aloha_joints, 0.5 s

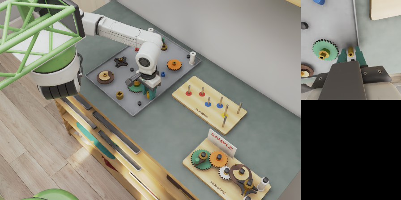R joints -56 78 105 120 -73 -83 -66, 666 -29 851, 0 0 -100, 0 -100 0, 29. Torso joints 406. Base. Camera 87 -632 1916, 42 43 -80, 70 -71 -2
[-0.981, 1.369, 1.826, 2.094, -1.271, -1.456, -1.154, 0.31, 0.406, 0.000, 0.000, 0.000]

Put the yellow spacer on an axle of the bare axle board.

[-0.982, 1.369, 1.826, 2.092, -1.270, -1.456, -1.153, 0.01, 0.406, 0.000, 0.000, 0.000]
